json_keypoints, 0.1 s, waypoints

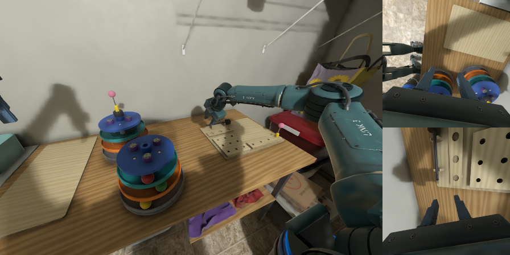R 637 -345 125, 48 -2 -88, -86 -18 -47, 38. L 461 253 331, 0 -1 -100, 100 0 0, 54. Base. Camera 112 -33 463, 78 -31 -54, -37 -93 0
{"right": {"points": [579.1, -341.9, 229.8, 662.0, -339.6, 138.3, 611.9, -349.9, 111.1]}, "left": {"points": [461.1, 253.4, 450.7, 498.2, 252.4, 330.8, 424.3, 252.7, 330.6]}, "base": [0.0, 0.0, 0.000]}

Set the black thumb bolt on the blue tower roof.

{"right": {"points": [611.8, -419.8, 188.6, 705.0, -430.3, 108.3, 657.9, -432.8, 74.8]}, "left": {"points": [460.3, 251.7, 450.8, 498.0, 251.8, 331.0, 424.1, 252.0, 330.5]}, "base": [-0.3, 0.4, 0.000]}
